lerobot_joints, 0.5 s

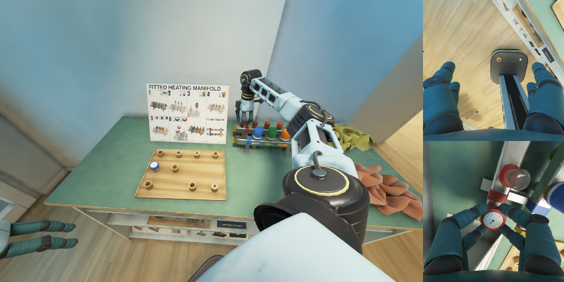R joints 63 72 -52 62 -103 97 15, 465 -585 109, 0 0 -100, -88 47 0, 14, tips 20 -15 129, 19 16 129, -19 15 129, -19 -16 129. L joints 80 54 -61 126 -82 110 -18, 369 183 208, 0 0 -100, 0 -100 0, 112, tips 19 66 131, 19 -66 131, -19 -66 131, -19 66 131. Torso joints 608. Base. Head -41 44. Camera 115 -56 552, 54 -48 -69, -66 -75 0
{"right_j1.pos": 62.8, "right_j2.pos": 71.5, "right_j3.pos": -51.7, "right_j4.pos": 62.1, "right_j5.pos": -103.2, "right_j6.pos": 96.8, "right_j7.pos": 14.9, "right_grip.pos": 13, "right_thumb_x.pos": 19.7, "right_thumb_y.pos": -14.7, "right_thumb_z.pos": 128.7, "right_index_x.pos": 18.6, "right_index_y.pos": 15.5, "right_index_z.pos": 129.2, "right_middle_x.pos": -18.6, "right_middle_y.pos": 15.0, "right_middle_z.pos": 129.2, "right_ring_x.pos": -18.6, "right_ring_y.pos": -16.2, "right_ring_z.pos": 129.4, "left_j1.pos": 80.3, "left_j2.pos": 54.4, "left_j3.pos": -60.9, "left_j4.pos": 125.9, "left_j5.pos": -81.9, "left_j6.pos": 110.4, "left_j7.pos": -18.4, "left_grip.pos": 100, "left_thumb_x.pos": 18.6, "left_thumb_y.pos": 66.1, "left_thumb_z.pos": 131.0, "left_index_x.pos": 18.6, "left_index_y.pos": -66.1, "left_index_z.pos": 131.0, "left_middle_x.pos": -18.6, "left_middle_y.pos": -66.1, "left_middle_z.pos": 131.0, "left_ring_x.pos": -18.6, "left_ring_y.pos": 66.1, "left_ring_z.pos": 131.0, "t1.pos": 607.7, "forward.pos": 0.0, "left.pos": 0.0, "turn_left.pos": 0.0, "pan.pos": -41.3, "tilt.pos": 43.7}

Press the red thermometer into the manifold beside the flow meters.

{"right_j1.pos": 62.6, "right_j2.pos": 71.6, "right_j3.pos": -51.6, "right_j4.pos": 62.3, "right_j5.pos": -103.2, "right_j6.pos": 96.7, "right_j7.pos": 14.9, "right_grip.pos": 30, "right_thumb_x.pos": 19.1, "right_thumb_y.pos": -26.2, "right_thumb_z.pos": 131.0, "right_index_x.pos": 18.6, "right_index_y.pos": 26.2, "right_index_z.pos": 130.6, "right_middle_x.pos": -18.6, "right_middle_y.pos": 26.4, "right_middle_z.pos": 130.7, "right_ring_x.pos": -18.6, "right_ring_y.pos": -26.9, "right_ring_z.pos": 130.8, "left_j1.pos": 80.3, "left_j2.pos": 54.3, "left_j3.pos": -61.0, "left_j4.pos": 125.9, "left_j5.pos": -82.0, "left_j6.pos": 110.4, "left_j7.pos": -18.4, "left_grip.pos": 100, "left_thumb_x.pos": 18.6, "left_thumb_y.pos": 66.1, "left_thumb_z.pos": 131.0, "left_index_x.pos": 18.6, "left_index_y.pos": -66.1, "left_index_z.pos": 131.0, "left_middle_x.pos": -18.6, "left_middle_y.pos": -66.1, "left_middle_z.pos": 131.0, "left_ring_x.pos": -18.6, "left_ring_y.pos": 66.1, "left_ring_z.pos": 131.0, "t1.pos": 607.7, "forward.pos": -0.2, "left.pos": -0.1, "turn_left.pos": 0.0, "pan.pos": -41.3, "tilt.pos": 43.7}
